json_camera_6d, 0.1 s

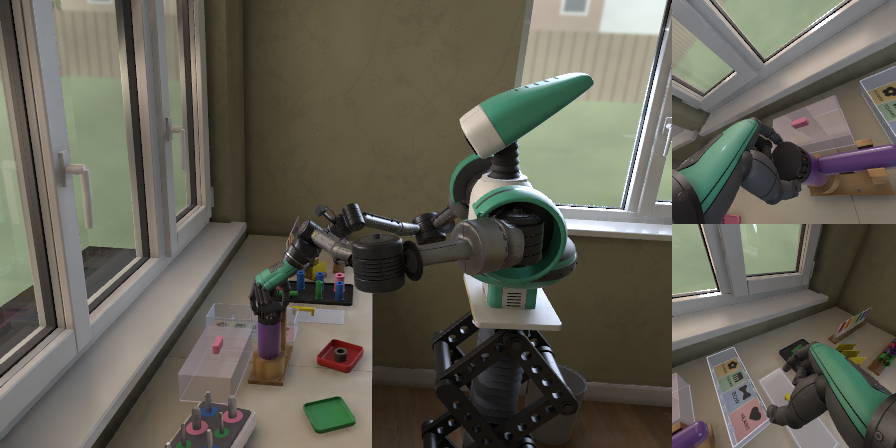R -107 117 1558, -47 88 2, -53 -30 79, 36, tips 15 11 124, 15 82 125, 6 43 74, -10 40 66, -21 39 59. L -166 211 1302, -4 95 31, 96 -5 28, 34, tips 16 -13 124, 15 -80 125, 6 -44 65, -10 -41 58, -21 -40 53. Base. Camera 1563, 4 -95 -32
{"right": {"position": [-0.107, 0.117, 1.558], "rotation": [-0.705, -0.361, -0.611, -0.535, -0.295, 0.792], "gripper": 0.036, "thumb": [0.015, 0.011, 0.124], "index": [0.015, 0.082, 0.125], "middle": [0.006, 0.043, 0.074], "ring": [-0.010, 0.040, 0.066], "little": [-0.021, 0.039, 0.059]}, "left": {"position": [-0.166, 0.211, 1.302], "rotation": [-0.284, -0.312, 0.907, 0.958, -0.049, 0.283], "gripper": 0.034, "thumb": [0.016, -0.013, 0.124], "index": [0.015, -0.080, 0.125], "middle": [0.006, -0.044, 0.065], "ring": [-0.010, -0.041, 0.058], "little": [-0.021, -0.040, 0.053]}, "base": [0.000, 0.000, 0.000]}

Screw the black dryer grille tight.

{"right": {"position": [-0.107, 0.117, 1.558], "rotation": [-0.705, -0.360, -0.611, -0.534, -0.296, 0.792], "gripper": 0.037, "thumb": [0.015, 0.012, 0.124], "index": [0.015, 0.082, 0.125], "middle": [0.006, 0.043, 0.074], "ring": [-0.010, 0.040, 0.066], "little": [-0.021, 0.039, 0.059]}, "left": {"position": [-0.167, 0.213, 1.301], "rotation": [0.203, -0.302, 0.931, 0.978, 0.103, -0.180], "gripper": 0.019, "thumb": [0.015, -0.025, 0.123], "index": [0.016, -0.068, 0.124], "middle": [0.006, -0.044, 0.063], "ring": [-0.010, -0.042, 0.057], "little": [-0.021, -0.040, 0.052]}, "base": [0.000, 0.000, 0.000]}
